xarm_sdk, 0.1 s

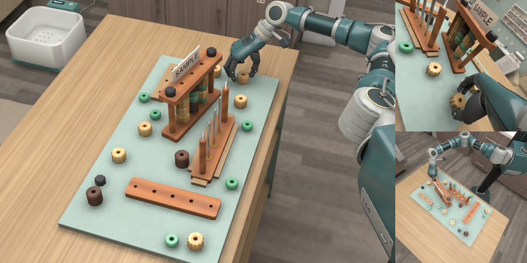R 174 -675 47, 0 0 -100, 100 3 0, 42, tips 15 19 125, 24 76 126, 6 75 126, -10 40 66, -22 39 59. Base. Camera 553 494 1064, -14 -68 -72, -98 20 0
arm.set_servo_cartesian([173.9, -674.9, 47.1, 179.8, 0.0, 91.9])
arm.set_gripper_position(369)
arm.move_thumb(14.9, 18.6, 124.7)
arm.move_index(24.1, 75.6, 125.7)
arm.move_middle(6.5, 75.1, 125.7)
arm.move_ring(-9.6, 39.9, 66.2)
arm.move_little(-21.5, 38.9, 59.5)
base.move(0.0, 0.0, 0.0)

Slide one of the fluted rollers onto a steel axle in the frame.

arm.set_servo_cartesian([173.9, -675.5, 42.6, 179.8, 0.1, 91.8])
arm.set_gripper_position(291)
arm.move_thumb(14.9, 22.6, 124.7)
arm.move_index(24.1, 69.5, 125.7)
arm.move_middle(6.5, 69.1, 125.7)
arm.move_ring(-9.6, 39.9, 66.1)
arm.move_little(-21.4, 38.9, 59.5)
base.move(-0.1, -0.2, 0.0)
